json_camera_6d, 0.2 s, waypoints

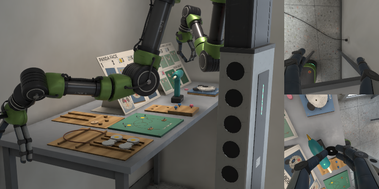R 244 -191 2007, 21 97 10, 78 -11 -61, 19, tips 0 -18 145, 12 18 147, -12 18 146. L -404 170 1170, -16 97 19, -81 -24 53, 126, tips 0 75 145, 12 -74 147, -12 -74 147. Base. Camera 495, 0 -97 -23
{"right": {"position": [0.244, -0.191, 2.007], "rotation": [0.585, -0.207, 0.784, 0.783, -0.107, -0.613], "gripper": 0.019, "thumb": [0.000, -0.018, 0.145], "index": [0.012, 0.018, 0.147], "middle": [-0.012, 0.018, 0.146]}, "left": {"position": [-0.404, 0.170, 1.170], "rotation": [-0.556, 0.068, -0.829, -0.815, -0.242, 0.527], "gripper": 0.126, "thumb": [0.000, 0.075, 0.145], "index": [0.012, -0.074, 0.147], "middle": [-0.012, -0.074, 0.147]}, "base": [0.000, 0.000, 0.000]}

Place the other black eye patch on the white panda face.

{"right": {"position": [0.286, -0.180, 2.060], "rotation": [0.634, -0.187, 0.750, 0.748, -0.096, -0.656], "gripper": 0.004, "thumb": [0.000, -0.013, 0.144], "index": [0.012, 0.015, 0.146], "middle": [-0.012, 0.014, 0.146]}, "left": {"position": [-0.404, 0.170, 1.171], "rotation": [-0.555, 0.067, -0.829, -0.815, -0.243, 0.526], "gripper": 0.126, "thumb": [0.000, 0.075, 0.145], "index": [0.012, -0.074, 0.147], "middle": [-0.012, -0.074, 0.147]}, "base": [0.000, 0.000, 0.000]}
